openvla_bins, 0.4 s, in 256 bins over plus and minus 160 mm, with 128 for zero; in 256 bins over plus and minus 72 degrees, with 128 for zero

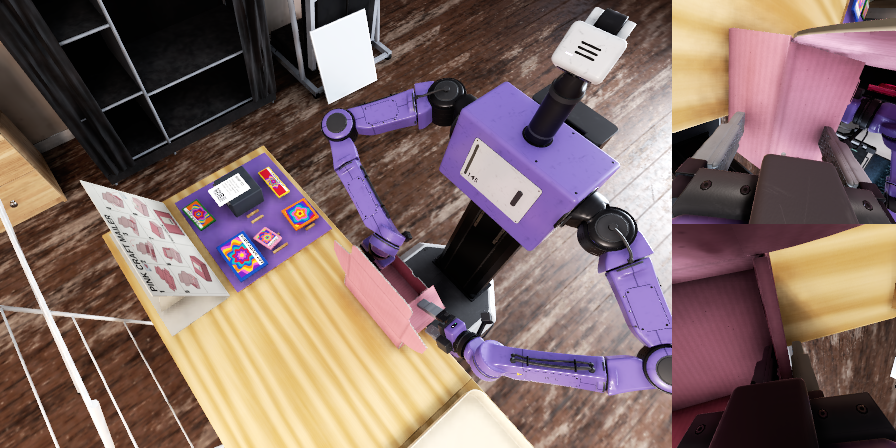R 104 115 1279, -14 36 92, -60 -77 21, 21. L 250 256 1140, -53 -30 79, -32 -79 -52, 93. Base. Camera 2000, 2 -50 -87

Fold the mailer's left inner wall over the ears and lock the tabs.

128 128 128 128 128 128 44 123 130 144 102 146 117 227 128 128 128
